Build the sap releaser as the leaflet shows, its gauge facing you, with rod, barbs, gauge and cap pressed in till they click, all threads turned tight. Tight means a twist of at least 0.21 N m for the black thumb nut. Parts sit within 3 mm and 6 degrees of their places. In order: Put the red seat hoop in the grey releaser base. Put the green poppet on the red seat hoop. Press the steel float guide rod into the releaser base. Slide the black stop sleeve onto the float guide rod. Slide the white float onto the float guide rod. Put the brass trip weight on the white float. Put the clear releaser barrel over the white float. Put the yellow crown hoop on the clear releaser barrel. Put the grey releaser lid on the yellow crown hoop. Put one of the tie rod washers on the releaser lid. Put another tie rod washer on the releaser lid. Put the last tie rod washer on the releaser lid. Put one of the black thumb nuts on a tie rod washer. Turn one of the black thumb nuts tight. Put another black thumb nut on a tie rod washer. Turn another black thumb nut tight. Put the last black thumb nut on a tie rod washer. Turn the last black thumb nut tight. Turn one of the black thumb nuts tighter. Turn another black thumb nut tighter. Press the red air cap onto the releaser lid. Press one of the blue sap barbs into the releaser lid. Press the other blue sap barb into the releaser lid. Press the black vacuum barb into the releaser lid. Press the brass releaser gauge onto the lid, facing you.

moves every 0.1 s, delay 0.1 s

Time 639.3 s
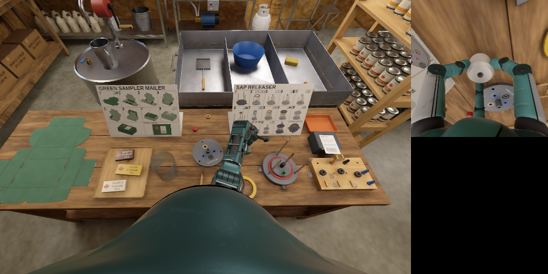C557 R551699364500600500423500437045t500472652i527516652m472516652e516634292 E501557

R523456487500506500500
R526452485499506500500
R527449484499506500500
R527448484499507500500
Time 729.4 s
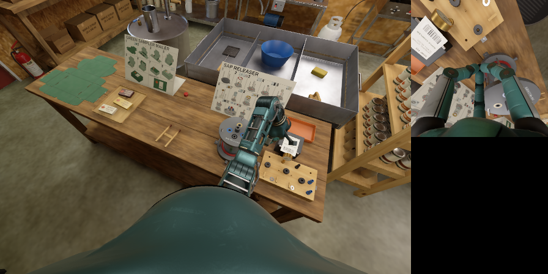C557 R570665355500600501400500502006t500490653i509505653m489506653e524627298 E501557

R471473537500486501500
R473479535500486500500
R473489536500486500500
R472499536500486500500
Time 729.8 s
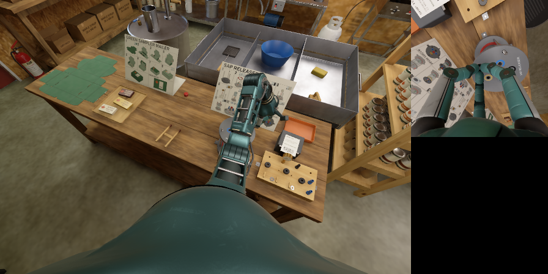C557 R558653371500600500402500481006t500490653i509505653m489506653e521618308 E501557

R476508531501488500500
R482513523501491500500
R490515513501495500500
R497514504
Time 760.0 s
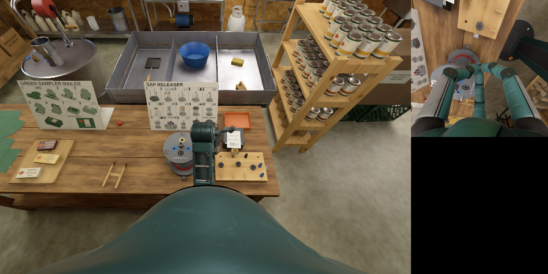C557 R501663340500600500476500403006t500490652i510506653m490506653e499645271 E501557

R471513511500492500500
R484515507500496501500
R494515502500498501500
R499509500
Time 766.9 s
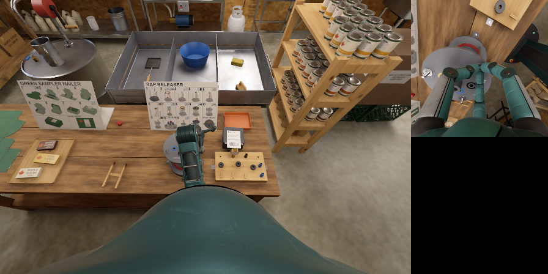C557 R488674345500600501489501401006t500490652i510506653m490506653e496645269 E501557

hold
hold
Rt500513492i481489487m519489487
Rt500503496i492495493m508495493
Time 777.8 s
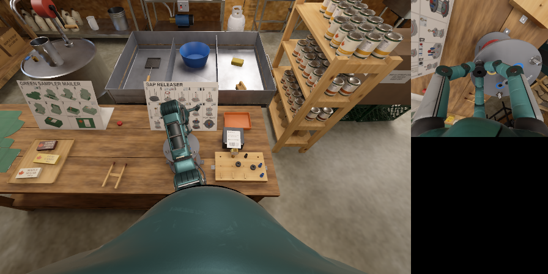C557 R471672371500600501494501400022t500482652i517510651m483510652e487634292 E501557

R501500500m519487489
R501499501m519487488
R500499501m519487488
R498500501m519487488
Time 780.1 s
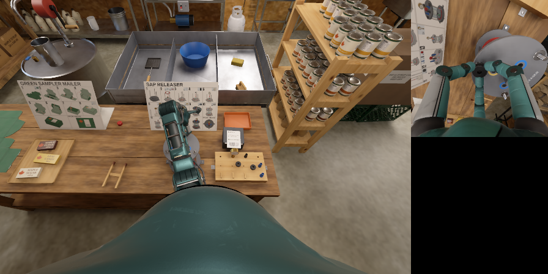C557 R471674372500600500474500404022t500482652i517510652m483510651e486633293 E501557

R498500501500552500500m518487489
R498500501500553500500m518487489
R498500501500553500500t500512494i486492493m514490492
R498500502500552499500t500504498i495497498m505496498
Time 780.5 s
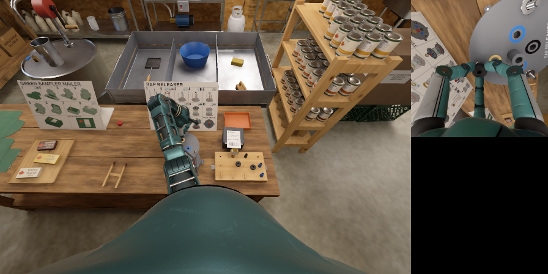C557 R471674372499600500414499449022t500482652i517510652m483510651e480626300 E501557

R498500502500548499500t500499500i501500500m499500500
R499500502500531499500m499501500
R500500501500509500500t500500499i501501500m498501500
R500500500499480500500t500499500i502501500m497502500
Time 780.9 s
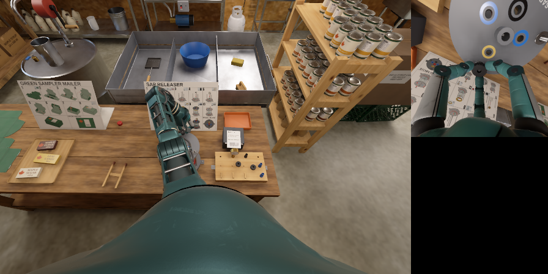C557 R471674372500600500400500501026t500479653i519511652m482510652e477615310 E501557

R500500500499457500500t500498499i503502499
R500500499500447500500m499501500
R500500499501446500500t500499499
R501500499500446500500t500499500i500500501
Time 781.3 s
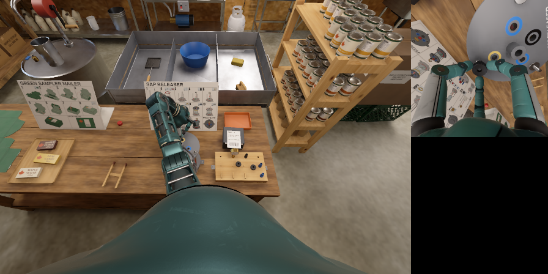C557 R471674372500600499418499443031t500477652i521512651m479512652e479624302 E501557

R502500500500445500500t500501501m501500501
R502501500500445500500t500503501i498499501m503499501
R501501500500450500500t500504500i496498500
R500500500500469501500t500503500i496498500m503498500
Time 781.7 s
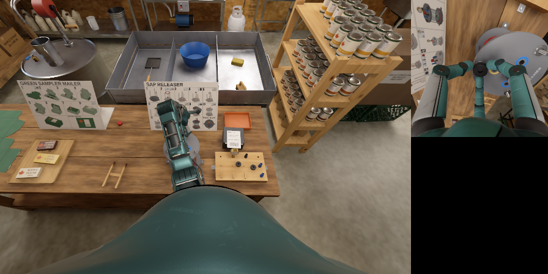C557 R471674372500600499485499401029t500478653i521512652m481511653e486632294 E501557

R500500500500492501500t500502499i498499499m503498499
R500500500500520500500t500506498i492495496m509495496
R500500500500543500500t500512495i485491492m516491492
R500500500500554500500t500511495
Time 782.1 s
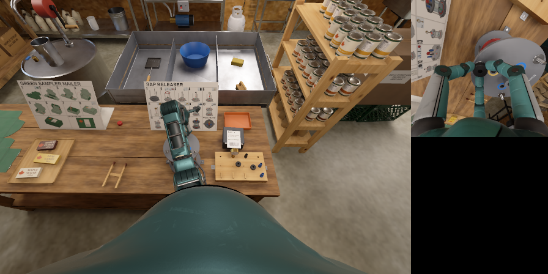C557 R471674372500600499481499402024t500481652i519511652m483510652e487633293 E501557

R500499500500555499500t500512494i484491492m515491491
R500499500500555499500t500513494i483490491m516490490
R499499500500555499500t500510495i486492493m513492493
R499499500500555499500t500503499i495497498m504497498
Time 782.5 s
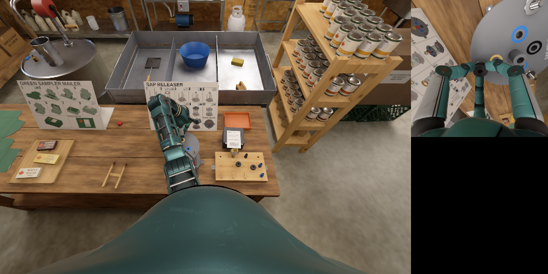C557 R471674372499600500416499446022t500482652i518511652m484509652e480627300 E501557

R499499499500551500500t500499500i501500500m499500500
R499499499500532500500t500499500i501501500m499501500
R499499500499508500500t500499500i502501500m498501500
R499500500499480500500t500498500i502501500m498501500
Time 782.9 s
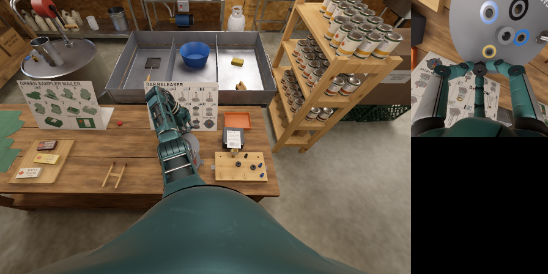C557 R471674372500600500400500502026t500479652i520511652m483510652e477615309 E501557

R499500499499457500500t500498499i502501500m497502500
R500500498500447500500t500498499
R501499499500445500500i500500499
R501500500500445500500i499500500
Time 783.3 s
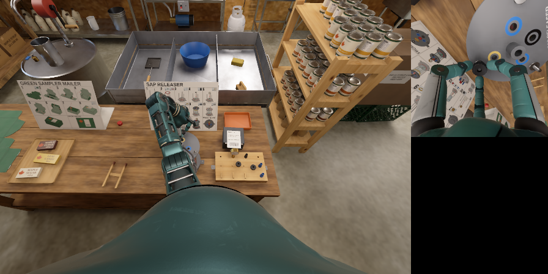C557 R471674372500600499418499443031t500476652i522513652m480512652e479624303 E501557

R501501500500445500500t500501501i499499501m501499501
R501501500500446501500t500503501i498499501m503498501
R501500500500449501500i496498500m504498500
R501500500501468500500t500501500i498499499m502499499
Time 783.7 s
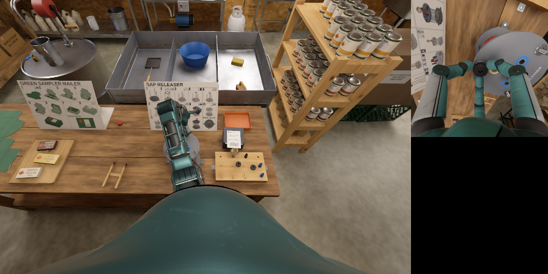C557 R471674372500600499485499401028t500478652i521512653m481511653e486632294 E501557

R501500500501492500500t500504498i493496497m506496497
R500500500500521500500t500509495i487492493m513493493
R500500500500543500500t500514493i481489489m520489488
R500500500500553500500t500511495i483490491m517490490
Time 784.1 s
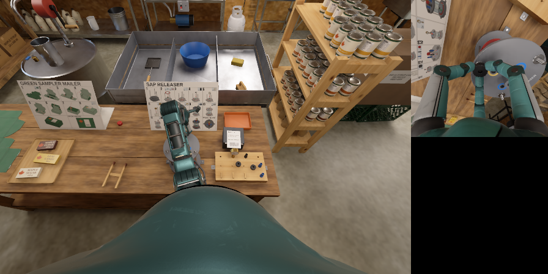C557 R471674372500600500481499402022t500481651i518510651m484509652e487633293 E501557

R500499500500555500500t500512495i481489490m518490490
R499499500500556500500
R499499500500556499500t500509496i486492493m514492493
R499499500500555499500t500503499i495497498m505497498
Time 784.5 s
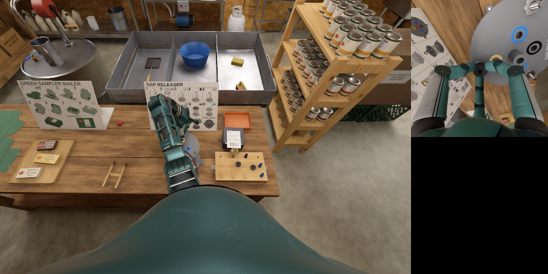C557 R471675372499600500416499446022t500482651i518510651m484509651e480627300 E501557

R499499500500551499500t500499500i501500500m499500500
R499499500499532499500t500499500m499501500
R499499500499509500500t500499499i501501499m498501499
R499499500499480501500t500499499
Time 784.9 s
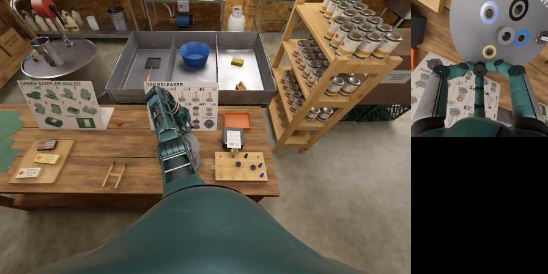C557 R471674372500600500400500502026t500479652i520511652m483510652e477615310 E501557

R499500499499457500500i501500500
R500500498500447500500
R501500499500445500500
R501500500500445500500
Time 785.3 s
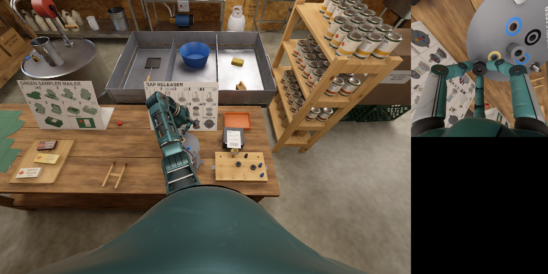C557 R471674372499600499418499443029t500477651i521512652m482511651e479624303 E501557

R500501500500445500500t500496502i499500501m499500502
R500501499500445500500t500496502i497498501m501499502
R501500500500449501500i501500500m500500501
R501500500501468501500t500504499i495497498m504498498
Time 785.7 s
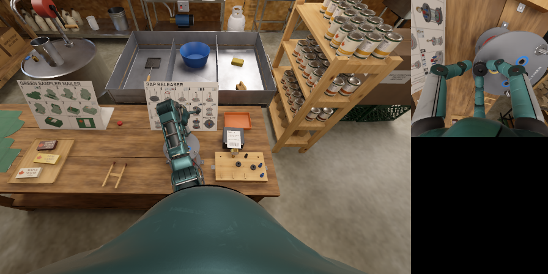C557 R471674372500600499485499401031t500474652i521512653m481511653e485632294 E501557

R501500500501492500500t500510496i488493494m510494494
R501500500500521500500t500516493i481489490m518490490
R500500500500543500500t500513495i481489490m518490490
R499499500500553500500
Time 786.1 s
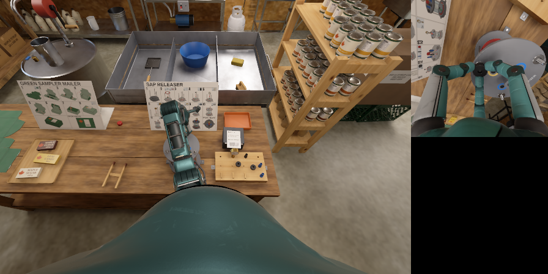C557 R471674372500600500481499402022t500481650i518510651m484509651e487633293 E501557

R500499500500555500500
R499499500500556500500t500511495
R499499500500556499500t500508496i486492493m513493493
R499499500500555499500t500503499i495497498m505497498
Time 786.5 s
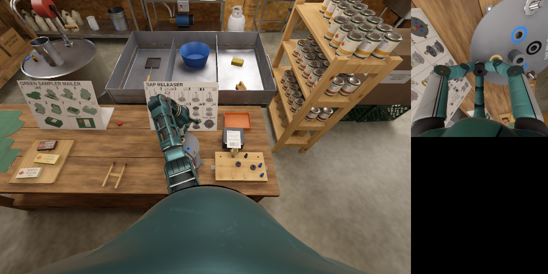C557 R471674372499600500416499447022t500481651i518510651m484509651e480627300 E501557

R499499500500551499500t500499500i501500500m499500500
R499499500499532500500t500499500
R499499500499512500500t500499500i501501500m498501500
Rt500499500
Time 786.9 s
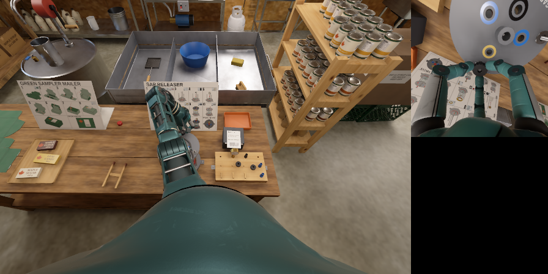C557 R471674372500600500400500502026t500479651i520511652m483510651e477615310 E501557

hold
Rt500500499i500500499
hold
R500501500500497500500
R500501500500478500500
